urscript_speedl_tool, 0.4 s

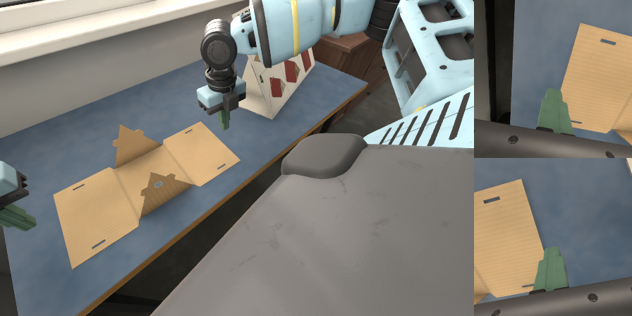R -35 376 413, 0 100 0, 79 0 62, 0. L -390 360 131, 1 100 -1, 78 0 63, 0. Base. Camera 428, 0 79 62, 100 0 0

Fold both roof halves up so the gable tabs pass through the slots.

speedl(in_tool([0.000, 0.000, 0.010, 0.00, 0.00, 0.00]), a=5) # right
rq_move(254) # right
speedl(in_tool([0.001, -0.001, 0.045, 0.00, 0.00, 0.00]), a=5) # left
rq_move(254) # left
set_base([0.000, 0.000, 0.000])
